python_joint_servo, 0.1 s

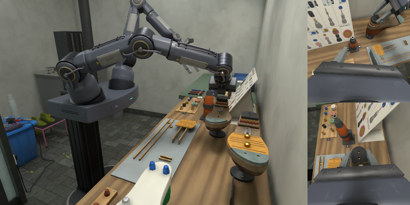R joints -15 77 3 35 21 64 96, 659 118 983, 0 67 -74, 100 0 0, 47. L joints -4 8 -24 121 46 18 94, 475 285 1067, 63 -23 -74, -34 -94 0, 70. Torso joints 582. Base. Camera 729 -788 1249, -41 85 -33, 90 43 -2
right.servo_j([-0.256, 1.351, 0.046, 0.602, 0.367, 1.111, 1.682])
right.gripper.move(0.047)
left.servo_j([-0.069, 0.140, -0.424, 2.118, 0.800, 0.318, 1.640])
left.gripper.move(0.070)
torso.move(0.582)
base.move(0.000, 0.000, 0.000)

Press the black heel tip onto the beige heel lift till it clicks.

right.servo_j([-0.252, 1.378, 0.046, 0.584, 0.365, 1.105, 1.675])
right.gripper.move(0.036)
left.servo_j([-0.068, 0.144, -0.424, 2.114, 0.801, 0.319, 1.640])
